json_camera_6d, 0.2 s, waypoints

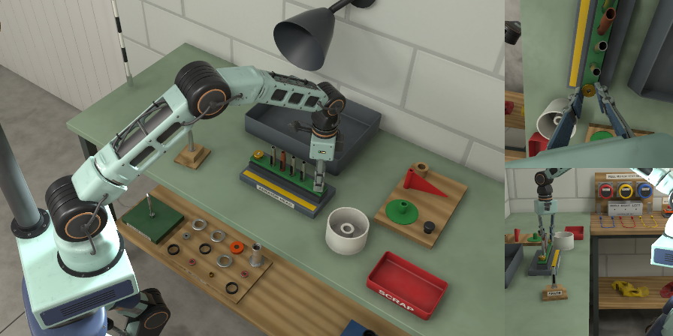R 183 33 1546, 1 70 72, 17 -71 69, 28. Base. Camera 2025, -1 -70 -71
{"arm": {"position": [0.183, 0.033, 1.546], "rotation": [-0.986, -0.112, 0.127, 0.169, -0.707, 0.686], "gripper": 0.028}, "base": [0.000, 0.000, 0.000]}

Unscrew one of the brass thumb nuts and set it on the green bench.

{"arm": {"position": [0.182, 0.033, 1.546], "rotation": [-0.941, 0.250, -0.228, -0.338, -0.672, 0.658], "gripper": 0.022}, "base": [0.000, 0.000, 0.000]}
